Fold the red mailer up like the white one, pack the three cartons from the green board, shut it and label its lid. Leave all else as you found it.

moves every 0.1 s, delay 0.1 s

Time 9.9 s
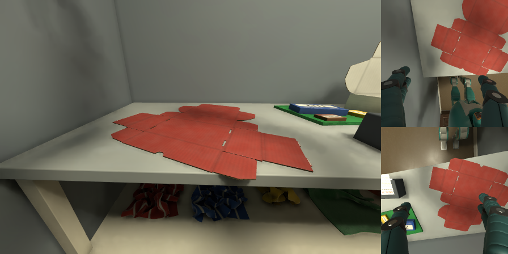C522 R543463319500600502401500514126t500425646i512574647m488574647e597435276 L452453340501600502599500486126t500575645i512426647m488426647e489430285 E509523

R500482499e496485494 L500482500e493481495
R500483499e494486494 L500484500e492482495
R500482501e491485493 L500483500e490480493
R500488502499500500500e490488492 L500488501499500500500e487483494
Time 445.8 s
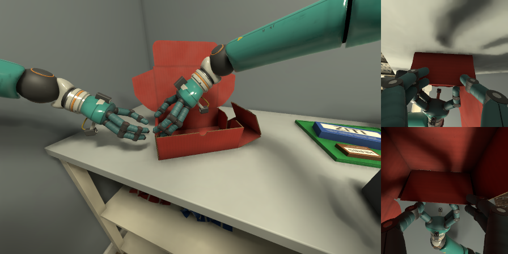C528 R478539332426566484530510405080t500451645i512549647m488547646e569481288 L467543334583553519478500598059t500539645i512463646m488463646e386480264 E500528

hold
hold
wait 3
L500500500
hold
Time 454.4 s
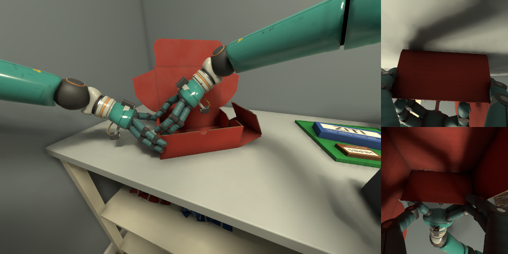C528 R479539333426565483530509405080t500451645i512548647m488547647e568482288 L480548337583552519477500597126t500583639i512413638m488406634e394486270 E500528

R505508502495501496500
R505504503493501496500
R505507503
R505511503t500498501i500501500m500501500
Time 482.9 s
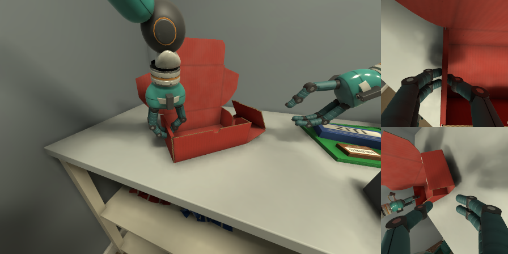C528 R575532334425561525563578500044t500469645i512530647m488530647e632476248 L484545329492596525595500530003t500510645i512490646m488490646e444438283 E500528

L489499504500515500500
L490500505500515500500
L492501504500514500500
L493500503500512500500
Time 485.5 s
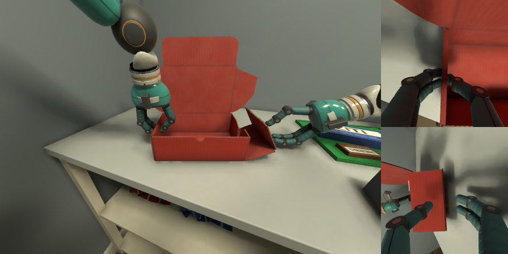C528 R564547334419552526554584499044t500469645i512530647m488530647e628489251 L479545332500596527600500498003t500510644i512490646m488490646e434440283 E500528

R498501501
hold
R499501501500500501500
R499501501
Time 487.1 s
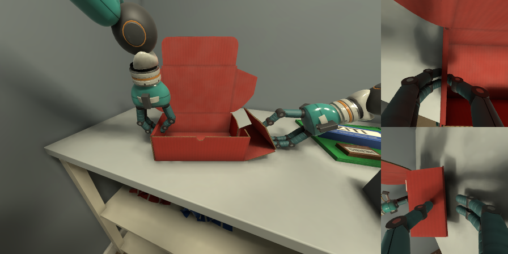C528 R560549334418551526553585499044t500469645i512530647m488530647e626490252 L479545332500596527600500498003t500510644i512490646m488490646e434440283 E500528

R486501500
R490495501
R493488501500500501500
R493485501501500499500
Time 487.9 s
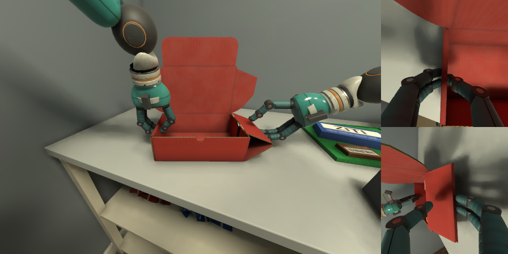C528 R550542334422556526558581499044t500469645i512530647m488531647e626481256 L479545332500596527600500498003t500510644i512490646m488490646e434440283 E500528

R482491501500500488500
R481493501500500487500m500499500
R481496501500499486500
R483497501499499486500
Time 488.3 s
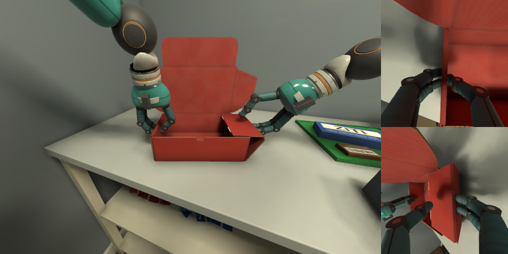C528 R542539334434570526573569499044t500469645i512530647m488531647e621469263 L479545332500596527600500498003t500510644i512490646m488490646e434440283 E500528

R485499501499500485500m500498500e479469520
R487500501499500485500e476469519
R489500501500500486500e476474517
R493500501500501491500e484485510
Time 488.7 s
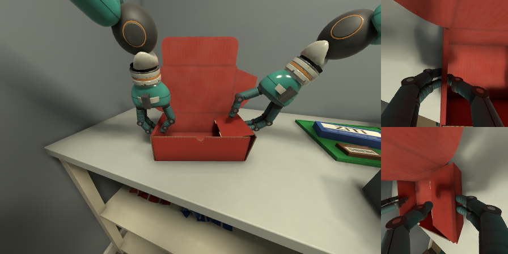C528 R537538334451583525586551500044t500469645i512530647m488531647e611456270 L479545332500596527600500498003t500510644i512490646m488490646e434440283 E500528

hold
R500500501
Rm500497499
hold
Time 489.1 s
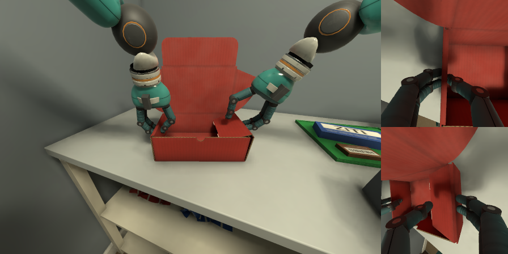C528 R536539334456586526589546499044t500469645i512530647m488531647e610456271 L479545332500596527600500498003t500510644i512490646m488490646e434440283 E500528

hold
R499501501m500497500
hold
hold
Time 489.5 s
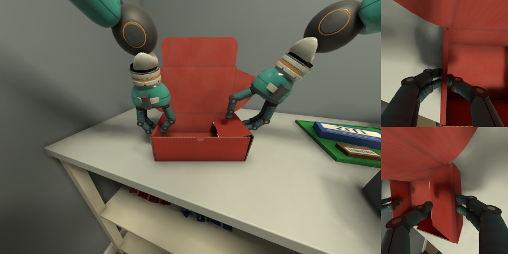C528 R536539334456586526589546499044t500469645i512530647m488531647e610456271 L479545332500596527600500498003t500510644i512490646m488490646e434440283 E500528

Rm500497500
hold
hold
R499501501500499497500t500492500i500509500m500506500
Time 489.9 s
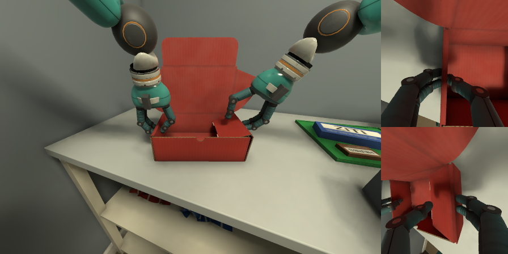C528 R536539334456586526589546499044t500469645i512530647m488530647e610456271 L479545332500596527600500498003t500510644i512490646m488490646e434440283 E500528

R499502501500499495500t500487500i500513500m500512499
R500503502500500495500m500514499
R501504501500501496500t500493500m500512499
R500504499501501500500m500508500
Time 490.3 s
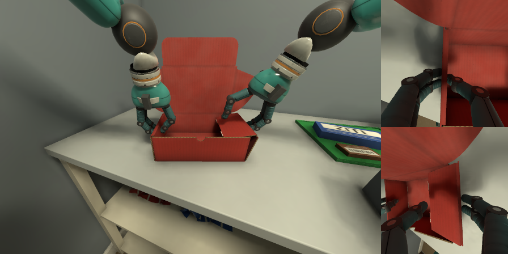C528 R536540335462589526592540499069t500457646i512542647m488543646e607454273 L479545332500596527600500498003t500510644i512490646m488490646e434440283 E500528

R500505497502501505500m500503500
R501506495503501508500m500498501
R500506495504502509500i500499500m500496500
R500506495504502509500
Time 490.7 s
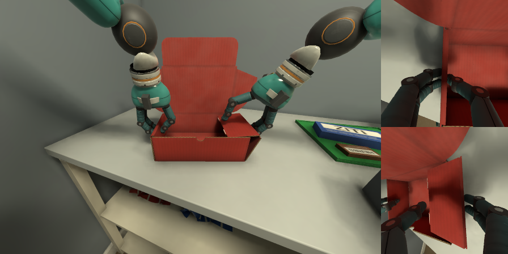C528 R536542333454583531587548499071t500456646i512544647m488545646e611456270 L479545332500596527600500498003t500510644i512490646m488490646e434440283 E500528

R499505496503502509500i500498500m500497500
R497504498502501509500m500497500
R495502499501500508500i500499500
R494501500500500507500m500496501
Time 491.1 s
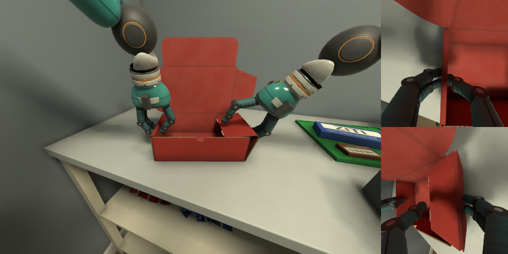C528 R535543331445576534581559500070t500456646i512542647m488545646e615461268 L479545332500596527600500498003t500510644i512490646m488490646e434440283 E500528

R494501501500500506500
R496502501500500504500 Lt500471482i500527485
Rm500496500
hold
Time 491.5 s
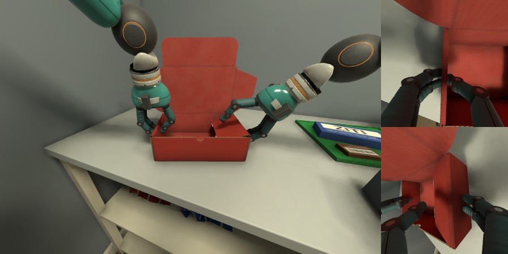C528 R534543331440573534577564500069t500456646i512542647m488543647e616464267 L479545333500596527600500498003t500510644i512490646m488490646e434440283 E500528

hold
R497504500499500496500t500505500i500495500m500499500
R496506500499500490500m500500501
R496507500500500487500i500495500m500501500e477476516
R497507501500500487500t500505500i500495500e478480514
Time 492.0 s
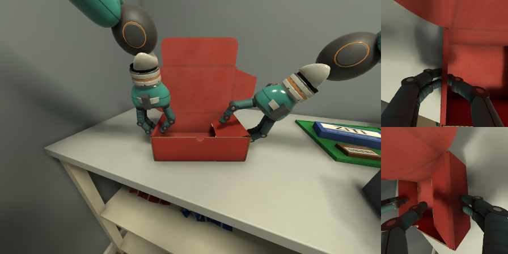C528 R533544331448578534583556499064t500460646i512539647m488544647e611457271 L479545332500596527600500498003t500510644i512490646m488490646e434440283 E500528

R499506501500500489500t500505500i500500501e482486511
R501505501500500490500t500505500i500501500
R501505501500500490500t500505500i500501500
R500504502499500490500t500505500
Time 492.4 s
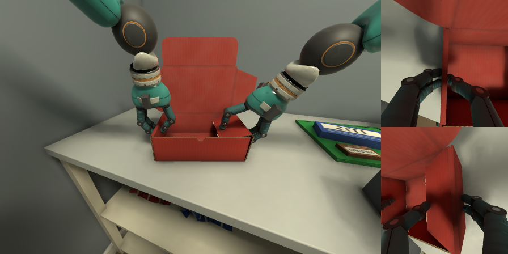C528 R533547331461585534591542500059t500465646i512540647m488544646e604453275 L479545333500596527600500498003t500510644i512490646m488490646e434440283 E500528

R500505501499500490500t500505500
R501505501500500490500t500505499i500495500m500495500
R502505501500500491500t500505499
R503505501500500492500
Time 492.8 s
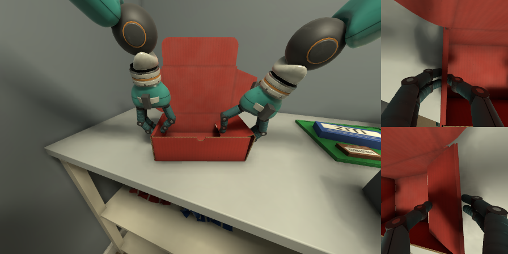C528 R533548331472590534595530500056t500468646i512539647m488543646e600451277 L479545333500596527600500498003t500510644i512490646m488490646e434440283 E500528

R504506501499500492500
R505507500499501491500
R505507500499501491500
R505505501500500492500
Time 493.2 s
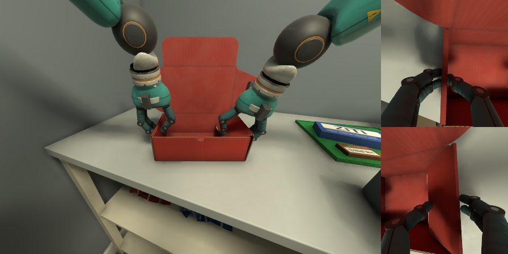C528 R534549331483593534598518500052t500468645i512535647m488539646e594450280 L479545333500596527600500498003t500510644i512490646m488490646e434440283 E500528

R505503501500500494500t500507499i500497500m500497500
R504502501500500496500t500507499i500497499m500496500
R503502501500500496500t500506499i500496499m500496500
R503502501500500496500t500506499i500496499m500496499
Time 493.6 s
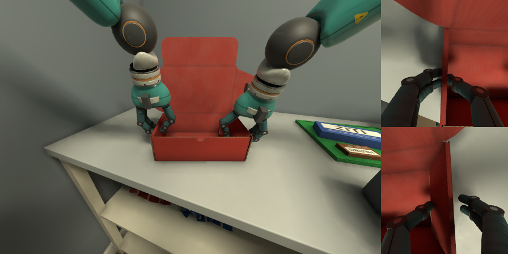C528 R536550331491594534600510500045t500472645i512533646m488537646e592450281 L479545332500596527600500498003t500510644i512490646m488490646e434440283 E500528

R503502501500500496500t500506499m500497500
Ri500497500m500497500
Rt500505499i500497500m500497500
Rt500506499i500496500m500496500 L500500501500500500500
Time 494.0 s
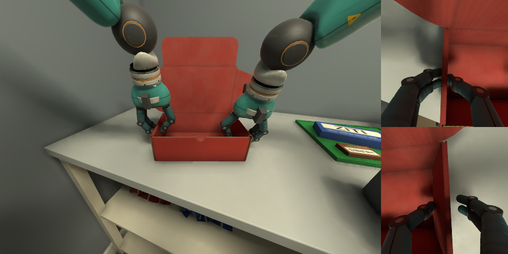C528 R537551331495594534600505500038t500476645i512530646m488533646e591449281 L479545332500596527600500498003t500510644i512490646m488490646e434440283 E500528

Rt500507499i500496500m500495500
Rt500508498i500495499m500495499 L500501501
Rt500508498i500494499m500494499
Rt500509498i500494499m500494499
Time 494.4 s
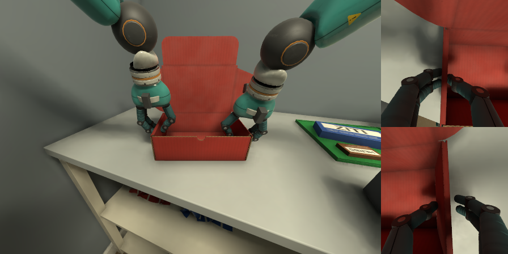C528 R537550331495594534600505500028t500481644i512525645m488528646e591449281 L479545333500596527600500498003t500510645i512490646m488490646e434440283 E500528

Rt500508497i500494499m500494499
Rt500508497i500494499m500494499
R501501500500500499500t500508497i500494499m500494499
R501502499500501498500t500508498i500495499m500495499
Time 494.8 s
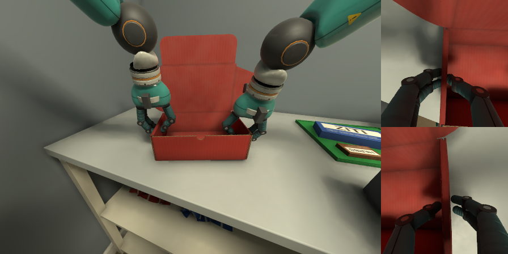C528 R537550331495594534600505500015t500488642i512518644m488521645e590449281 L479545333500596527600500498003t500510645i512490646m488490646e434440283 E500528

Rt500508498i500495499m500495499
R500501500t500508498i500494499m500495499
Rt500508498i500493499m500495499
Rt500508497i500492498m500494499
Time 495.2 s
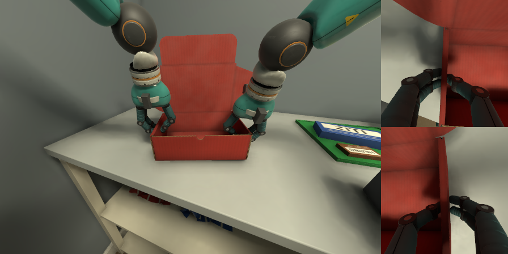C528 R537551331497594534600503499006t500493642i512515644m488517644e590449281 L479545333501596527600500498003t500510645i512490646m488490646e434440283 E500528

Rt500509496i500491498
Rt500512495i500489497m500492498
R501501499t500513494i500488496m500491497
R501501498t500514493i500487495m500491497
Rt500515492i500486495m500490497
Rt500516492m500489497
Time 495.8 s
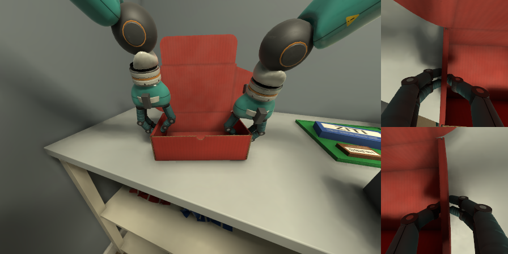C528 R537551331497594534600504499004t500493643i512514645m488515644e590449281 L479545333501596527600500498003t500510645i512490646m488490646e434440283 E500528

Rt500517491i500485494m500489496
Rt500518490i500484494m500488496
R500501500t500519489i500483493m500487495
R500503500t500520489
R500505500500500499500
R500505500500500498500t500519489
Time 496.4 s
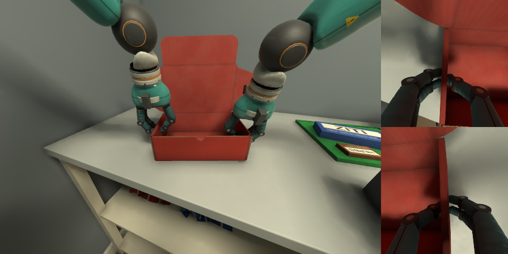C528 R537552331497594534600503499003t500494643i512514645m488515645e589450282 L479545333500596527600500498003t500510645i512490646m488490646e434440283 E500528

R500506500500499497500
R500507500500499496500t500521487i500481492m500485494
R500509500499500496500t500523486i500479491m500484493
R500511500499500496500t500523486m500483493
